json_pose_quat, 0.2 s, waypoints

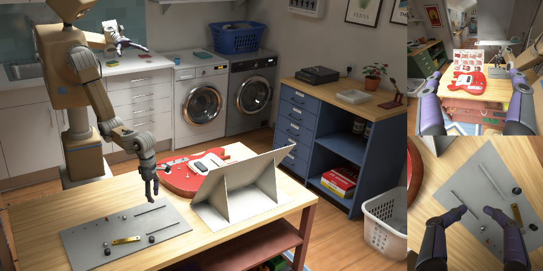R 165 -689 115, 10 -7 -99, -61 -80 0, 30, tips 0 -23 146, 0 23 147. L 295 -60 514, 21 -95 -21, -98 -21 0, 126, tips 0 75 146, 0 -74 147. Base. Camera -193 -1805 979, 40 79 -46, 90 -44 3
{"right": {"position": [0.165, -0.689, 0.115], "rotation": [0.017, 0.946, -0.319, 0.058], "gripper": 0.030, "thumb": [0.000, -0.023, 0.146], "index": [0.000, 0.023, 0.147]}, "left": {"position": [0.295, -0.060, 0.514], "rotation": [0.394, 0.607, -0.489, 0.488], "gripper": 0.126, "thumb": [0.000, 0.075, 0.146], "index": [0.000, -0.074, 0.147]}, "base": [0.000, 0.000, 0.000]}

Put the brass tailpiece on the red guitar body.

{"right": {"position": [0.114, -0.724, 0.116], "rotation": [0.012, 0.970, -0.238, 0.042], "thumb": [0.000, -0.024, 0.146]}, "left": {"rotation": [0.394, 0.606, -0.489, 0.488]}}
